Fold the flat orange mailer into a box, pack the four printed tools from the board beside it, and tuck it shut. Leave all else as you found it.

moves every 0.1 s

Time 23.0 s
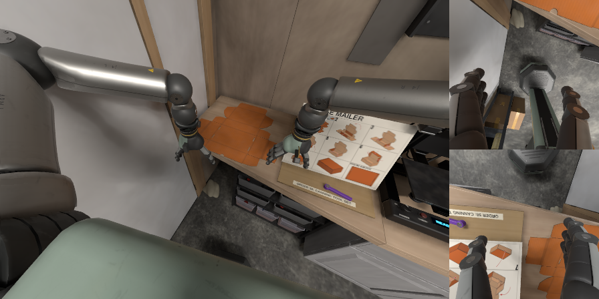C550 R567627340500600500403501526126t500425645i523574647m500574647r477574647e611529286 L471627343500600500597500476126t500576645i523426647m500426647r477426647e407527322

R500499498 L500499499
R500496498 L500496499
R500490499e498492501 L500490498e502491501
R500481499e498484501 L500481498e502483501
R500475499e499479501 L501475498e502479501
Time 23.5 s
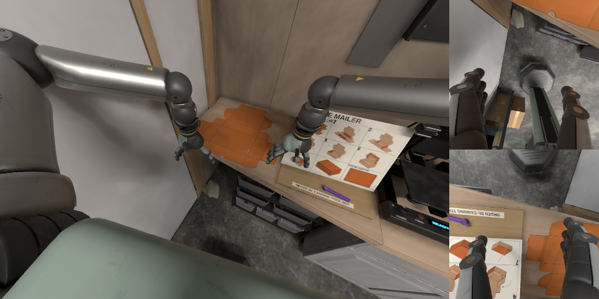C550 R567625340501600500403501526126t500425645i523574647m500574647r477574647e610529286 L471626343500600500597500476126t500576645i523426647m500426647r477426647e406528321

R501476498e499479501 L500475498e502479501
R501478498e499480501 L500478499e502480501
R500482499e498483502 L500483499e503482502
R500489499e498487503 L500489499e503486503
hold
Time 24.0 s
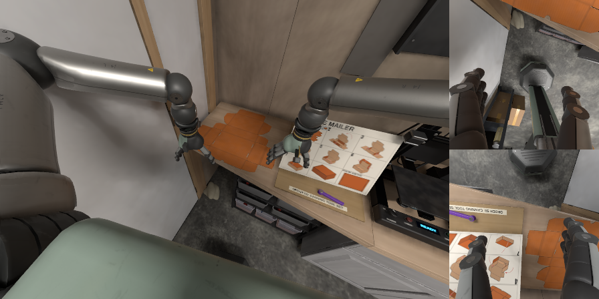C550 R567627340500600500403501526126t500425645i523574647m500574647r477574647e611529286 L471627343500600500597500476126t500576645i523426647m500426647r477426647e407528322

hold
hold
hold
hold
L501499499
L503500501501500500500
